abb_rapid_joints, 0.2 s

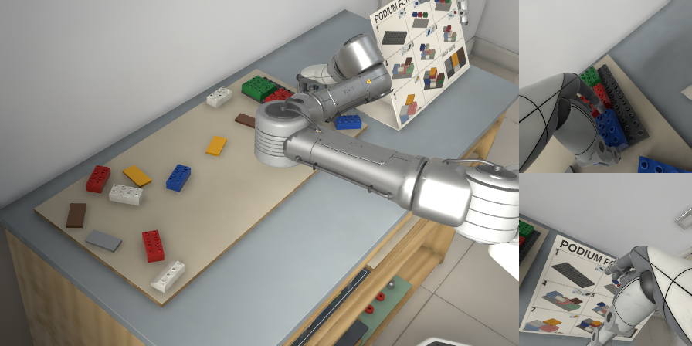R joints 84 60 -40 101 -109 100 -128, 610 -178 299, 0 0 -100, 100 0 0, 104, tips 9 -10 133, 25 112 135, 7 113 135, -11 113 131. L joints 74 41 -74 106 45 -91 98, 697 94 46, 0 0 -100, -95 -31 0, 39, tips 12 -13 134, 16 -87 135, 7 -48 67, -11 -46 60. Torso joints 572. Base. Camera -295 985 979, 60 -45 -66, -54 -84 9
T_ROB_R: MoveAbsJ [83.5,60.2,-40.2,100.6,-108.6,100.0,-128.3], vmax, fine, tool0;
T_ROB_R: g_MoveTo 103.7;
T_ROB_R: Set_thumb [8.8,-10.0,133.1];
T_ROB_R: Set_index [24.9,112.2,134.9];
T_ROB_R: Set_middle [6.5,112.7,135.3];
T_ROB_R: Set_ring [-11.4,113.1,131.3];
T_ROB_L: MoveAbsJ [73.6,41.4,-73.9,106.3,44.6,-90.7,97.7], vmax, fine, tool0;
T_ROB_L: g_MoveTo 38.5;
T_ROB_L: Set_thumb [12.5,-13.1,133.8];
T_ROB_L: Set_index [16.2,-87.3,135.2];
T_ROB_L: Set_middle [6.9,-48.3,67.3];
T_ROB_L: Set_ring [-10.8,-46.3,60.1];
Set_torso [571.6];
Set_base [0.0,0.0,0.0];

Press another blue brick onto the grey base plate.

T_ROB_R: MoveAbsJ [83.6,60.2,-40.2,100.5,-108.6,100.0,-128.4], vmax, fine, tool0;
T_ROB_L: MoveAbsJ [73.2,41.2,-74.2,106.1,44.2,-90.4,97.9], vmax, fine, tool0;
T_ROB_L: g_MoveTo 23.4;
T_ROB_L: Set_thumb [14.4,-39.1,129.8];
T_ROB_L: Set_index [18.2,-63.3,131.2];
T_ROB_L: Set_middle [6.9,-48.3,68.3];
T_ROB_L: Set_ring [-10.8,-45.4,60.7];
Set_base [-0.1,0.0,0.0];
